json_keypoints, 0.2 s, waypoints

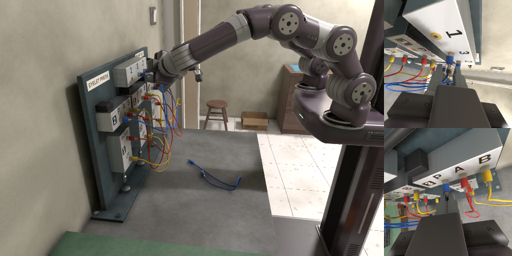R 693 18 292, 64 25 -73, -1 -94 -34, 5. L 694 159 382, 64 -66 -40, 1 -51 86, 26. Base. Camera 429 1015 592, 13 -90 -42, -99 -14 0
{"right": {"points": [616.1, -12.2, 379.3, 692.9, 30.0, 296.3, 692.6, 6.3, 287.8]}, "left": {"points": [616.7, 238.0, 429.7, 693.8, 147.5, 401.8, 693.3, 170.7, 362.4]}, "base": [0.0, 0.0, 0.000]}

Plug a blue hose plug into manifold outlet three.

{"right": {"points": [615.1, -12.6, 380.1, 691.9, 27.0, 296.2, 691.6, 8.1, 289.5]}, "left": {"points": [614.3, 237.4, 430.5, 691.4, 146.9, 402.5, 690.9, 170.2, 363.2]}, "base": [0.1, 0.0, 0.000]}
